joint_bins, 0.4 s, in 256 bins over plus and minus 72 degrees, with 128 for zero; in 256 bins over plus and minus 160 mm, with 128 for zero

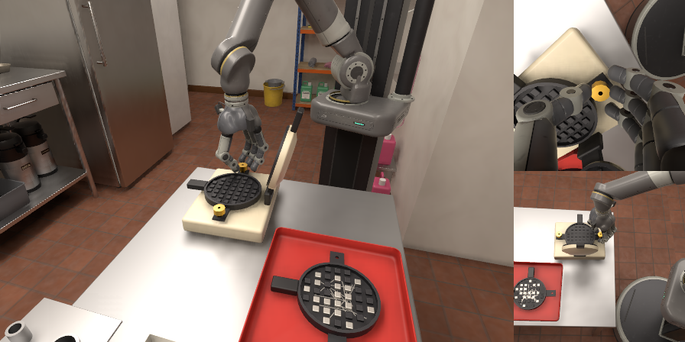R joints 53 33 49 111 -47 62 -167, 531 -108 86, -5 2 -100, -95 29 5, 24, tips 0 -23 175, 30 19 177, 0 24 178, -30 20 177. Torso joints 674. Base. Camera 1097 368 497, -69 -51 -51, -60 80 0

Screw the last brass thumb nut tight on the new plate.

121 122 115 129 144 120 192 13 128 128 128 128 127 128 128 128 128 128 128 128 128 128 128 128
